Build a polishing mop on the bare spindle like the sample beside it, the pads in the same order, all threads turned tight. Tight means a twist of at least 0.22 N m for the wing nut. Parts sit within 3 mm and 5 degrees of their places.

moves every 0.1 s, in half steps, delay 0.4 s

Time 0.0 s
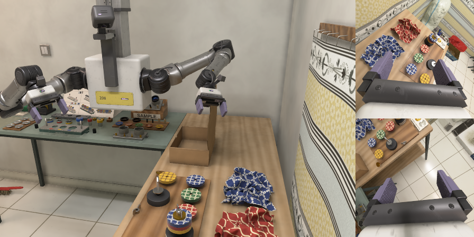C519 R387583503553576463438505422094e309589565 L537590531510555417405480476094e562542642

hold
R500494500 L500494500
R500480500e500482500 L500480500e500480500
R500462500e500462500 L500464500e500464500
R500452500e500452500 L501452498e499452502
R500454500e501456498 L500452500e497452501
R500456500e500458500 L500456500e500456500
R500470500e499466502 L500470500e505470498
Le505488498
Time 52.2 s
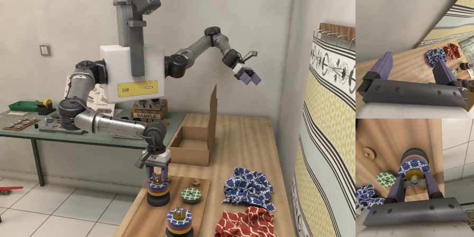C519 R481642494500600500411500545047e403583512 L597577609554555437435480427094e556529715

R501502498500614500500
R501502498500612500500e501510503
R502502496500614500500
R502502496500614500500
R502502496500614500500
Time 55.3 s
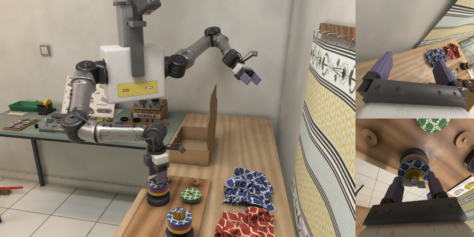C519 R481643494500600500558500419057e403597516 L597577609554555437435480427094e556529715

R500500500500392500500
R500500500500394500500
R500500500500392500500
R500498500500392500500e501480494
R500500500500392500500
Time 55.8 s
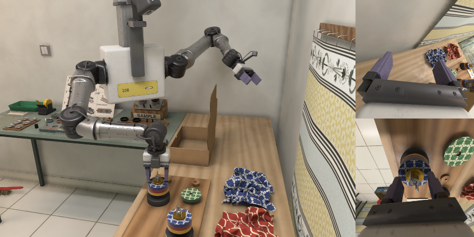C519 R481643494500600500600500493057e402592514 L597577609554555436435480427094e556529715

R500500500500392500500
R500500500500394500500
R500498500500400500500
R500500500500436500500
R502500501500476500500
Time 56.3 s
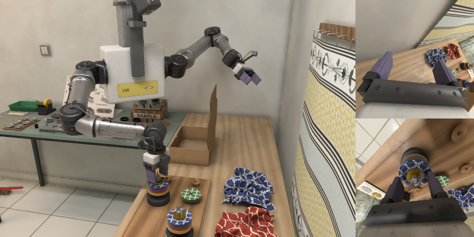C519 R481642494500600500553500585057e402588513 L597577609554555437435480427094e556529715

R502500501500496500500
R500500500500500500484
hold
hold
hold
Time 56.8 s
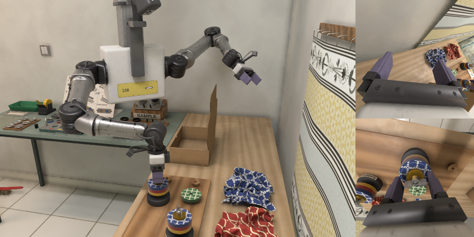C519 R481642494500600500489500599057e402587512 L597577609554555437435480427094e556529715

hold
hold
R501500498500508500492e503496499
R501500498500544500500e503498499
R501500498500586500500
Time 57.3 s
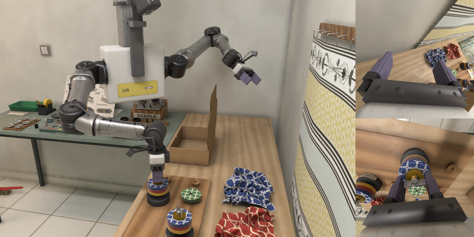C519 R481642494500600500488500599048e402587512 L597577609554555437435480427094e556529715

R501500498500606500500
R501500498500610500500
R501500498500612500500e501508503
R501500498500612500500
R501500498500610500500
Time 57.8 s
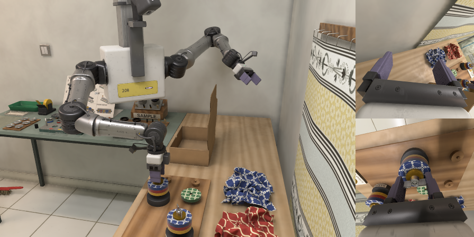C519 R481642494500600500529500596047e402587513 L597577609554555437435480427094e556529715

R501500498500610500500
R501500498500610500500
R501500498500612500500e500512504
R501500498500612500500
R501500498500612500500
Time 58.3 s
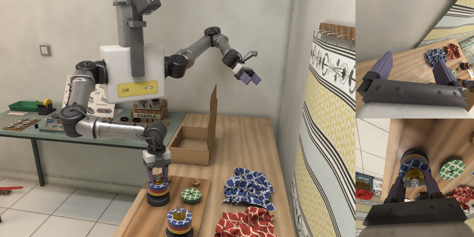C519 R481642494500600500593500537047e402590514 L597577609554555437435480427094e556529715

R501500498500610500500
R501500498500610500500
R501500498500610500500e501516507
R501500498500604500510
R501500498500566500500
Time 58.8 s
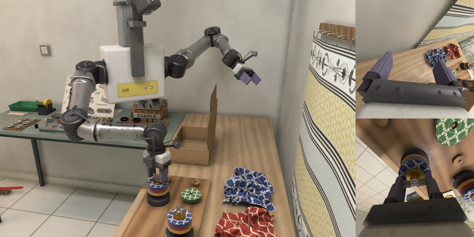C519 R481643494500600500574500433047e403595515 L597577609554555437435480427094e556529715

R501500498500526500500
hold
hold
hold
hold
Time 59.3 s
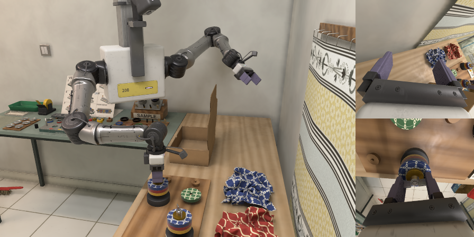C519 R481643494500600500505500400047e403599517 L597577609554555437435480427094e556529715

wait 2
R500500500500456500500
R500500500500412500500
R500500500500394500500e496476489
R500500500500392500500
R498498499500392500500
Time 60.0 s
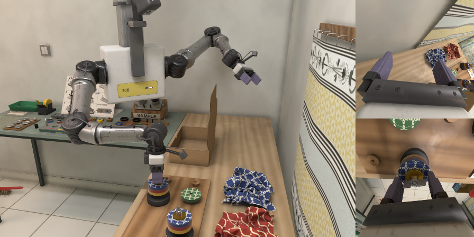C519 R482643494500600500504500400057e403600517 L597577609554555437435480427094e556529715

R500500500500392500500
R500500500500392500500e499480493
R500500500500392500500
R498500499500394500500
R499500502500392500500
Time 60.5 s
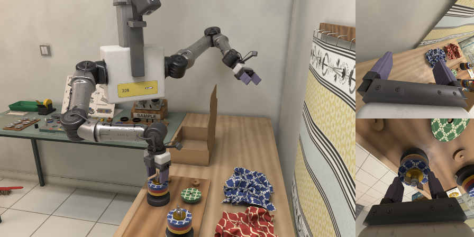C519 R482643494500600500580500440057e403595515 L597577609554555436435480427094e555529715

R499500502500392500500e501482494
R502498501500392500500
R501498498500392500500
R500502500502392501500
R500502500500392500500
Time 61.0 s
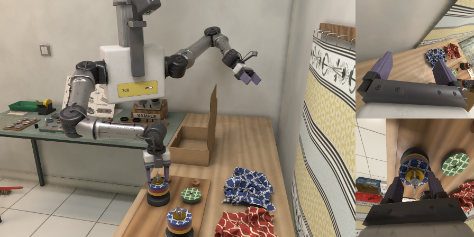C519 R481643494500600499597500524057e402591514 L597577609554555437435480427094e555529715

R500500500500400500500e500482496
R500498500500436500500
R500498500500476500500
hold
R500500500500500500484
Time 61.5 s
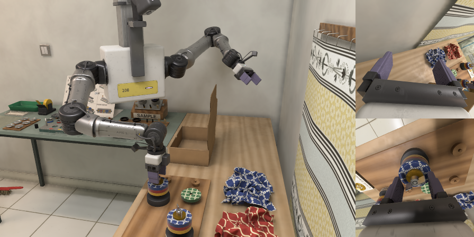C519 R482643494500600500525500597057e402588513 L597577609554555437435480427094e556529715

hold
hold
hold
hold
hold
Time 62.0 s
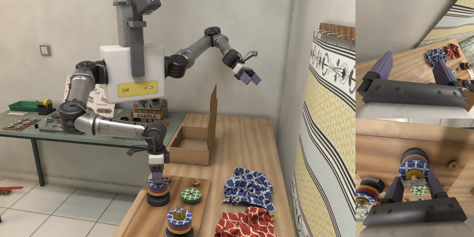C519 R481642494500600500496500600057e402586512 L597577609554555437435480427094e556529715

R501500498499508502500
R500500500499544502492
R500500500500584500500
R501500498500604500500
R501500498500608500500
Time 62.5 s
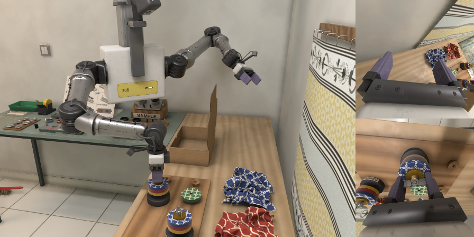C519 R481642494500600500496500600047e402586512 L597577609554555437435480427094e556529715

R500500500500608500500e501510503
R500500500500608500500
R500500500500606500500
R500500500500606500500
R500500500500608500500e500512504
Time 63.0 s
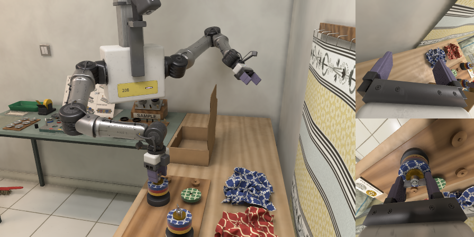C519 R481642494500600500561500579047e402589513 L597577609554555437435480427094e556529715

R500500500500608500500
R500500500500608500500
R500500500500608500500
R500500500500608500500e502516505
R500500500500608500500
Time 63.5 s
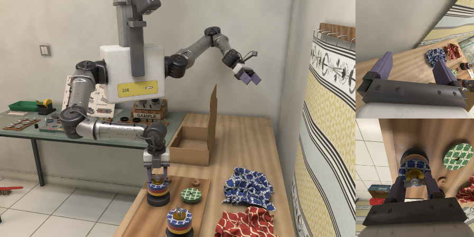C519 R481643494500600500600500494047e402592514 L597577609554555437435480427094e556529715

R501500498500608500500
R501500498500600500510e504516506
R500500500500564500500
hold
R500500500500504500500
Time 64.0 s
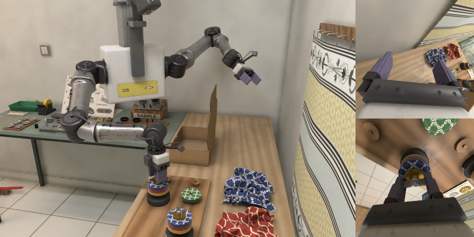C519 R481643494500600500550500414047e402597516 L597577609554555437435480427094e556529715

hold
hold
hold
R500500500500456500500
R500500500499412502500
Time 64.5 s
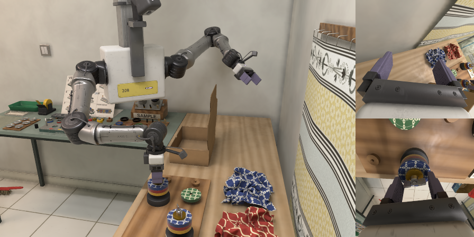C519 R481643494500600500504500400057e403599517 L597577609554555437435480427094e555529715

R500500500499392502500e500476491
R501500498500392500500
R501500498502392501500
R500502500502392501500
R500500500500390500500e497480492
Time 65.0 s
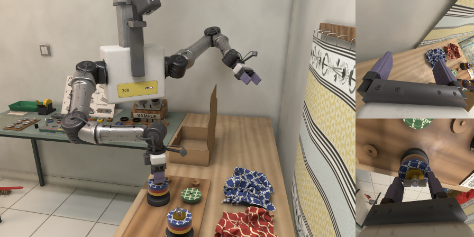C519 R481643494500600500534500406057e403598516 L597577609554555437435480427094e555529715

R498500499500392500500
R498498499500392500500
R500500500502392501500
R502500501502392501500e500482496
R502500501500392500500
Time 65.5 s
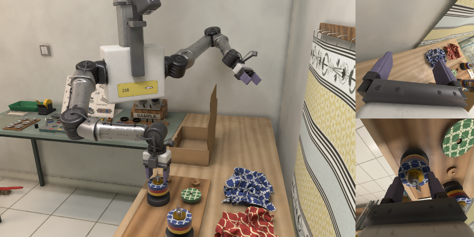C519 R482643494500600500597500477057e403593515 L597577609554555437435480427094e556529715

R500500500500392500500
R500502500500390500500
R500500500500390500500e500482496
R500498500500398500500
R500498500500436500500
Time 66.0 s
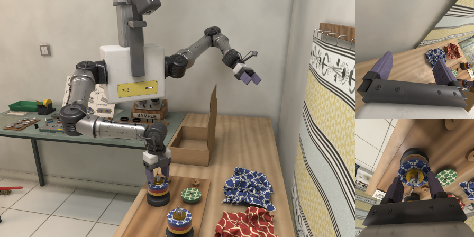C519 R482643494500600500573501568057e402589513 L597577609555555437435480427094e555529715

R500500500502476501500
hold
R500500500500500500484
hold
hold
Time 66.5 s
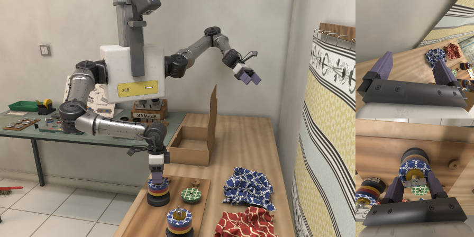C519 R482643494500600500495500600057e402586512 L597577609554555436435480427094e556529715

hold
hold
hold
R501500498500508500500
R501500498500544500492
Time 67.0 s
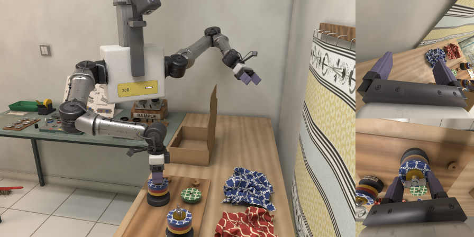C519 R481643494500600500493500600057e403586512 L597577609554555437435480427094e556529715

R501500498500584500500
R501500498500604500500
R501500498500608500500e499508502
R501500498500608500500
R501500498500608500500
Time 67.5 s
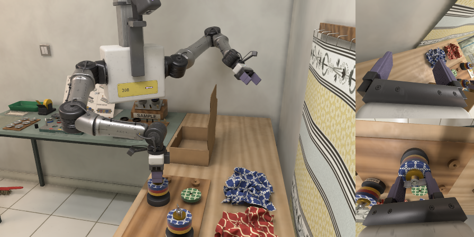C519 R481643494500600500506500600047e403586513 L597577609554555437435480427094e556529715

R501500498500608500500
R501500498500610500500
R501500498500610500500e500512504
R501500498500608500500
R501500498500608500500
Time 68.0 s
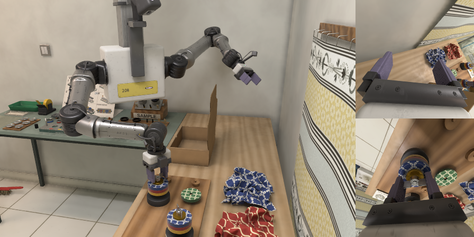C519 R481643494500600500585500552047e402590513 L597577609554555437435481427094e555529715

R501500498499608502500
R501500498499608502500e502512505
R501500498500608500500
R501500498500610500500
R501500498500602500510
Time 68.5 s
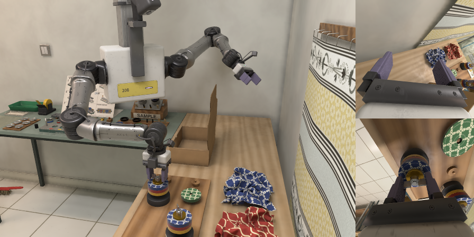C519 R481643494500600500594500466047e402594515 L597577609554555437435480427094e556529715

R501500498500566500500
hold
hold
hold
hold
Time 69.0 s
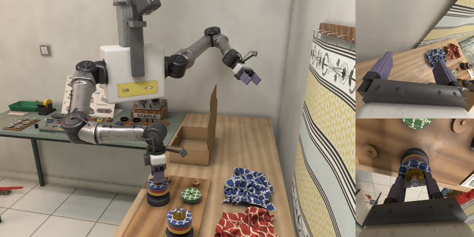C519 R481643494500600500516500401047e403599517 L597577609554555437435480427094e556529715

hold
hold
R500500500500456500500e498486495
R499500502499412502500
R500500500500392500500
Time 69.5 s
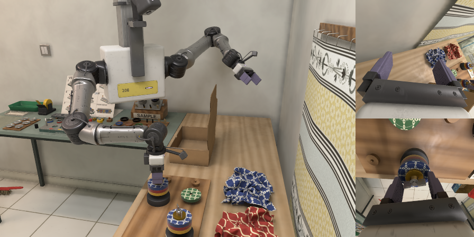C519 R482643494500600500505500400057e403600517 L597577609554555437435480427094e556529715

R500500500500392500500
R500500500500392500500e498478490
R500500500500392500500
R500498500500392500500
R500500500500392500500
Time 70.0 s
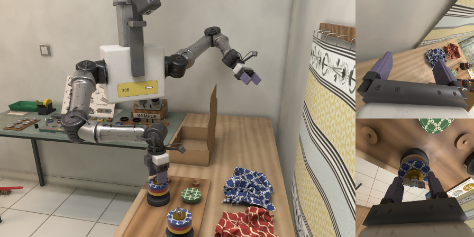C519 R482643494500600500561500421057e403597516 L597577609554555437435480427094e556529715

R500500500502390501500e501480494
R500500500502392501500
R500500500500392500500
R500500500500392500500
R500500500500392500500e500482496
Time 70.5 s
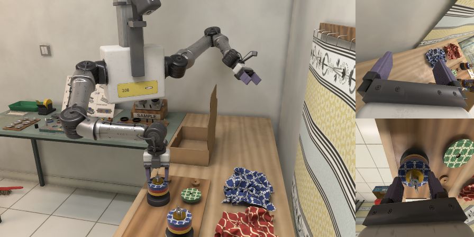C519 R482643494500600500600500507057e402592514 L597577609554555437435480427094e556529715

R500500500500392500500
R500498500500392500500
R500500500500400500500
R500500500500436500500
R500500500499474502500
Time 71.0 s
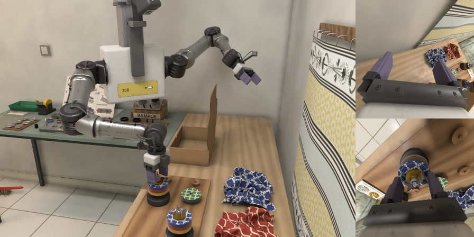C519 R482643494500600500549500587057e402588513 L597577609554555437435480427094e556529715

hold
R500500500500500500484
hold
hold
hold
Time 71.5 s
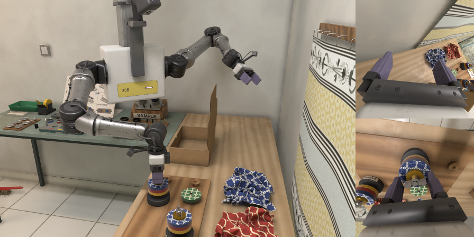C519 R482643494500600499493501600057e403586512 L597577609554555436435480427094e556529715

hold
hold
hold
R500500500
R500500500500508500500
R500500500500544500492
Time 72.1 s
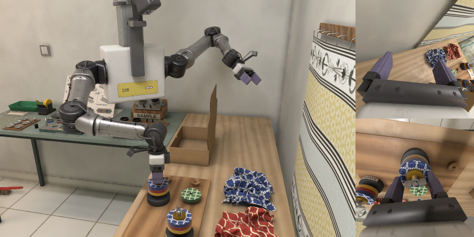C519 R482643494500600500493500600057e403586512 L597577609554555437435480427094e556529715

R500500500500584500500e500504500
R500500500500604500500
R500500500500608500500
R500500500500610500500
R500500500498608499500e500514504
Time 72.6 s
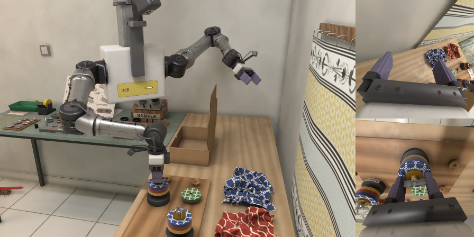C519 R482643494500600500506500600047e402587513 L597577609554555437435480427094e556529715

R500500500498608499500
R500500500500610500500e501508503
R500500500500608500500
R500500500500610500500
R500500500500608500500
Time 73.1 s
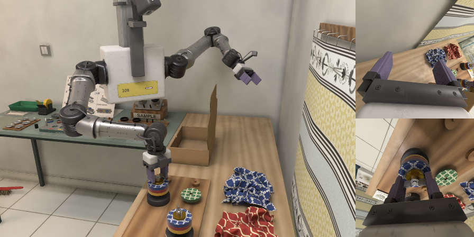C519 R482643494500600500585500552047e402590513 L597577609555555437435480427094e555529715

R500500500498610499500
R500500500498608499500e502516505
R500500500500608500500
R500500500500608500500
R502500501500602500510e504516506
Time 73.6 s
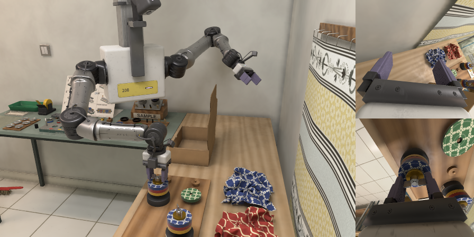C519 R481643494500600500590500457047e402594515 L597577609554555437435480427094e556529715

R500500500500566500500
hold
hold
hold
hold
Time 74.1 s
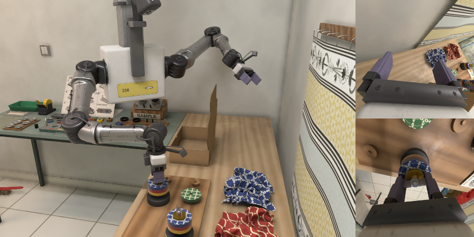C519 R481643494500600500515500401047e403599517 L597577609554555437435480427094e556529715

hold
hold
R500500500500456500500
R502500501500414500500
R501500498500394500500
R501500498500392500500e500476491
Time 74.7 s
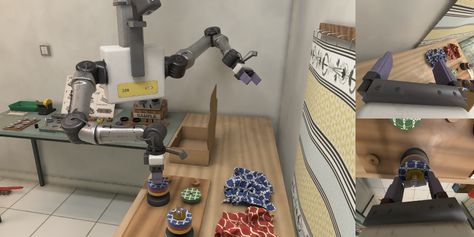C519 R481643494500600500505500400057e403599517 L597577609554555437435480427094e555529715

R500500500500392500500
R500500500500392500500
R500500500500392500500
R500500500500392500500e499480493
R498500499500392500500
